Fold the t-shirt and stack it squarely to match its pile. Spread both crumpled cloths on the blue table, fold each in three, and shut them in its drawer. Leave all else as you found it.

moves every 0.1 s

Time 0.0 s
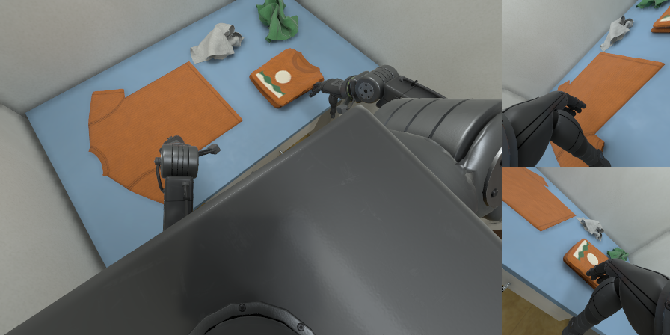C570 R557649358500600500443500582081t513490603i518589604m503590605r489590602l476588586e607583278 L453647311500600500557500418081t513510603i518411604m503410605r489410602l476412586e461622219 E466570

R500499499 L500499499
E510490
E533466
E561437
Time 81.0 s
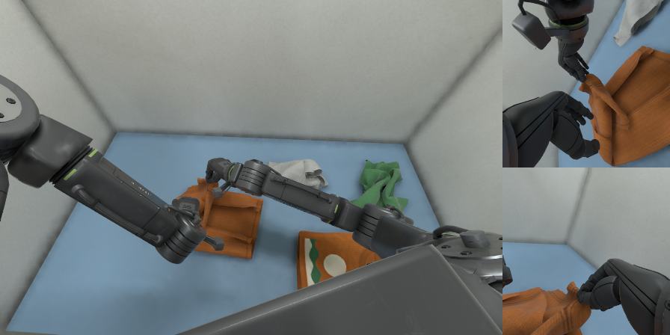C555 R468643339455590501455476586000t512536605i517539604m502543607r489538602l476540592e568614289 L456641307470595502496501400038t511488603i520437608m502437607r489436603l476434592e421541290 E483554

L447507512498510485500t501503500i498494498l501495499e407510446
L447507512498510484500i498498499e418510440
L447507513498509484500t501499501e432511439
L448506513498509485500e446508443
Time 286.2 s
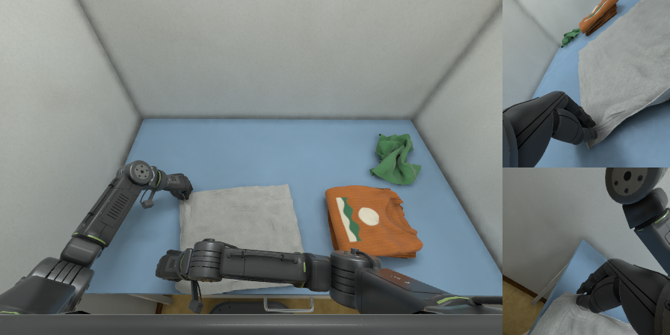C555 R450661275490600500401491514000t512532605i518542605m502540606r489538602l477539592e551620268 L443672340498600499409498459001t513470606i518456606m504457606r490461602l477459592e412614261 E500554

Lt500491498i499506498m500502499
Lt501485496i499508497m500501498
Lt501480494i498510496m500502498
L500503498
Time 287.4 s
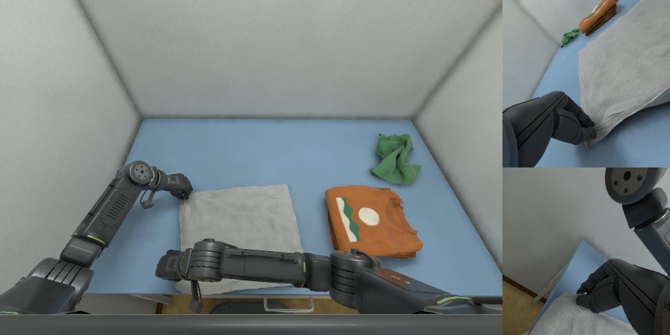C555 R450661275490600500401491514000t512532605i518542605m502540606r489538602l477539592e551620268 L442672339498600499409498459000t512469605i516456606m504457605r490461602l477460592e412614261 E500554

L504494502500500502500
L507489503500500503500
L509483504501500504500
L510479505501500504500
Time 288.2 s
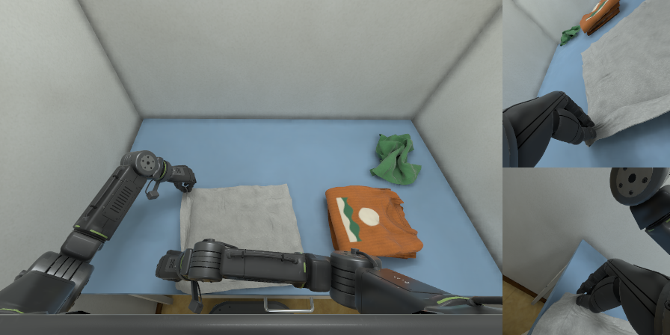C555 R450661275490600500401491514000t512532605i518542605m502540606r489538602l477539592e551620267 L446663342491600499409492459000t512469605i516456606m504457606r490461602l477460592e412612263 E500554

hold
hold
hold
hold
R503498500500500501500 L502498500500500501500
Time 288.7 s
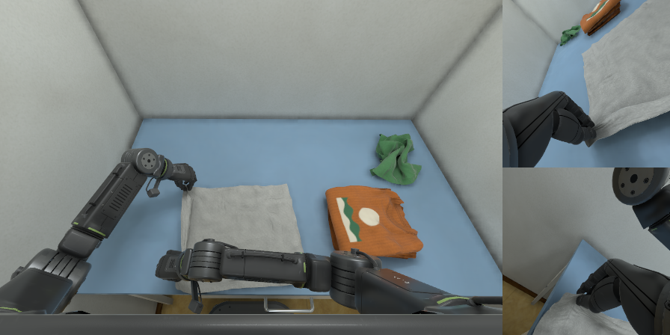C555 R450661275490600500401491514000t512532605i518542605m502540606r489538602l477539592e551620267 L447662342490599500409491459000t512469605i516456606m504457606r490461602l477460592e411611264 E500554

R506495500500500502500 L505496500500500502500
R509492500500500504500 L508492500500500503500
R512491500500500505500 L511490500500500504500e498495507
R515489500500500506500 L514488501501501505500e496492510
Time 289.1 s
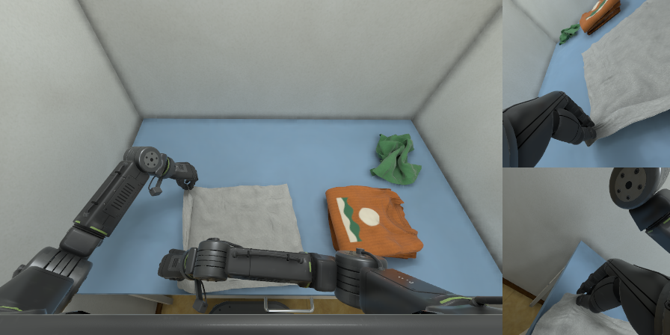C555 R451660275488599500402488514000t512532605i518542605m502540606r489538602l477539592e555620267 L448660342488599499410489459000t512469605i516456606m504457606r490461602l477460592e411611265 E500554

R518488501500500506500 L517487501501501507500e494488514
R522487501500500508500 L520486502500500508500e496488517
R525487501500500509500 L523485502500500508500e499487520
R528489501500500510500 L525487502500500509500e502487522
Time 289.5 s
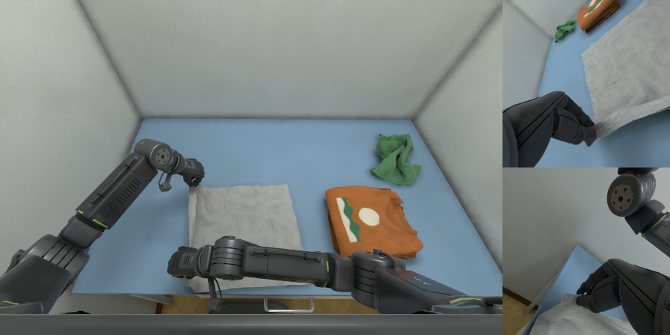C555 R458656276479598500403480514000t512532605i518542605m502540606r489538602l477539592e564620267 L454656343479598500411481459000t512469605i516456606m504457606r490461602l477460592e410607270 E500554

R529490501500500510500 L526489502500500509500e504487523
R529493501500500510500 L527492501500500510500e507488524
R530495501500500509500 L527494502500500509500e511489524
R531498501500500510500 L529497502500500509500e514489525
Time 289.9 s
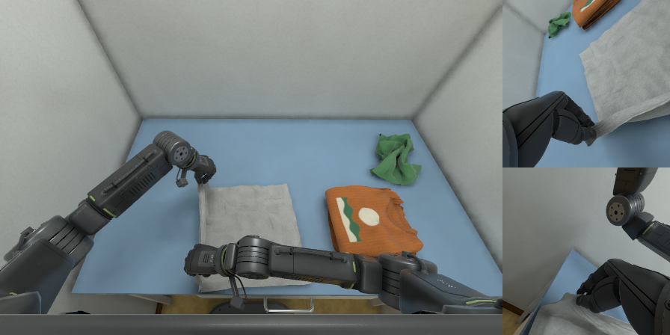C555 R466653276469595500406469514000t512532605i518541605m502540606r489538602l477539592e576618265 L462653344469595500413472459000t512469605i516456606m504457606r490461602l477460592e411603277 E500555

R532501501500500510500 L529500502501500509500e518489525
R533506501500500510500 L531504502500500510500e521489526
R534508501500500510500 L532506502500500510500e525490526
R535511501500500510500 L532509502500500510500e528490526
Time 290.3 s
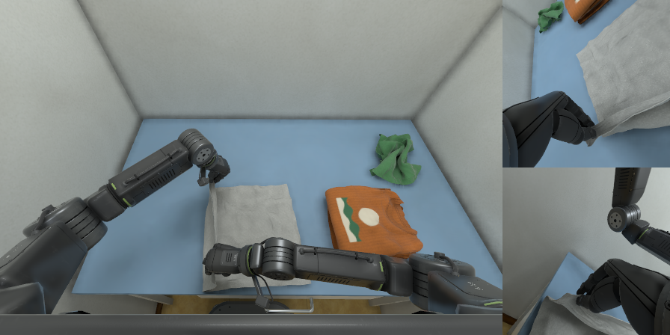C555 R476654277458591500410459514000t512532605i518541605m502540607r489538602l477539592e588613264 L471654345459591500417462459000t512469605i516456606m504457606r490461602l477460592e417600285 E500554

R535512502500500510500 L532511502501500510500e531490524
R534513502500500510500 L531512501501501510500e533490523
R533514502499500510500 L530513501501501510500e535490521
R531515502499500510500 L527514501500500510500e536490520
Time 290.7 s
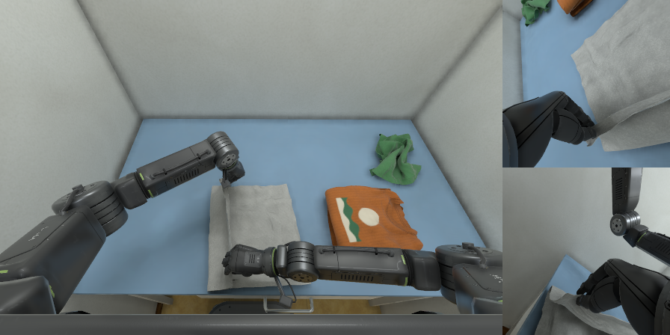C555 R486658278448586500415449513000t512532605i518541605m502540607r489538602l477539592e597605267 L481658346449586500422453459000t512468605i516456606m504457606r490461602l477460592e427597292 E500554

R528516502500500509500 L525515501500500509500e536490518
R524517501500500508500 L521516501500500508500e535491514
R520516501500500507500 L518516501500500507500e533494509
R516515500500500506500 L514514501501500506500
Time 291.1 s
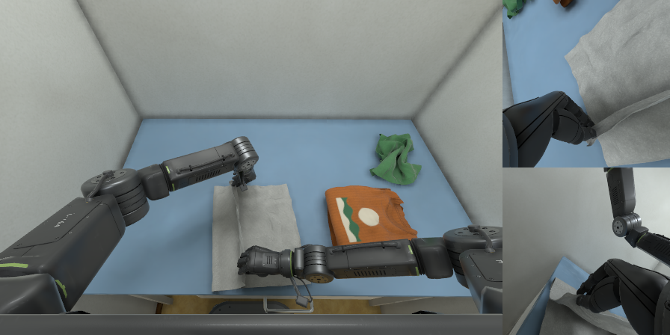C555 R495663279440580500421441514000t512532605i518541605m502540607r489538602l477539592e599599272 L488663346440580500427445459000t512468605i516456606m504457606r490461602l477460592e438594297 E500554

R513513500500500505500 L512513500501500505500
R509511499500499504500 L509510500501500504500
R507508499500499503500 L506508499500500503500
R503505499 L503505499
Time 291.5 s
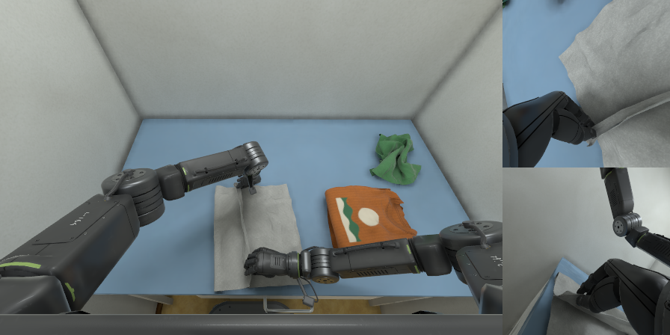C555 R498667279436577500424437513000t512532605i518541605m502540607r489538602l477539592e598599273 L491667347436577500430442459000t512468605i516456606m504457606r490461602l477460592e445594298 E500554

R501503499500500501500
hold
hold
hold
hold
